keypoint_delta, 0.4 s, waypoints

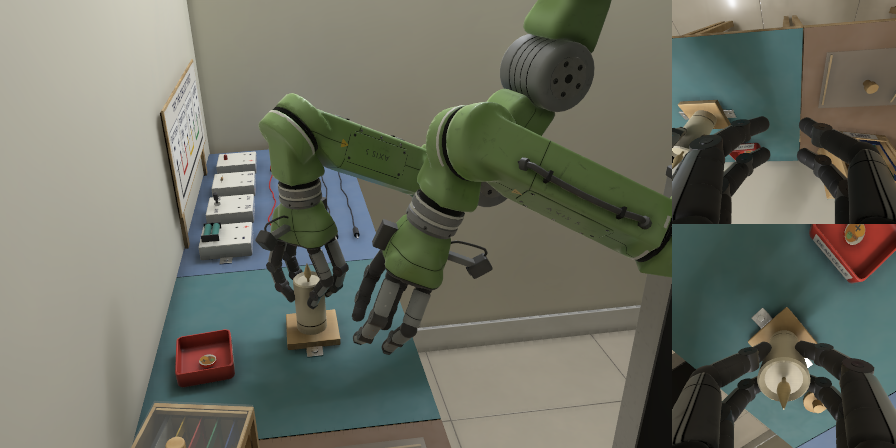R -66 493 773, 0 100 0, -83 0 55, 22, tips 18 -19 145, 18 19 146, -18 21 145, -18 -20 145. L 24 439 602, -42 91 0, 1 0 -100, 30, tips 18 23 146, 18 -23 147, -18 -22 147, -18 23 147. Base. Camera 569, -2 44 90, 100 5 0

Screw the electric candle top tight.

R500501500504500495497499508t500497500i500504500m500503500r500497500 L500500500500500496500500505t500500500i500500500m500500500r500500500 B500500500
